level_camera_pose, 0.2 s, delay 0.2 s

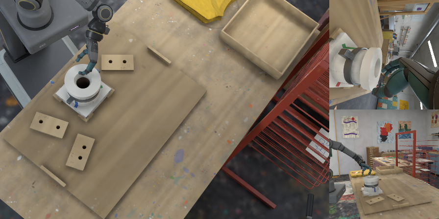R -118 1672 749, -64 69 -35, 34 -16 -93, 46, tips 13 10 104, 18 69 105, 3 69 105. Base. Camera 1847, 11 94 33, 99 -12 0
R470918437436569465534484407046t500500500i500500500m500500500 B500500500

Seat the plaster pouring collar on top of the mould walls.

R485907445436569465534484407046
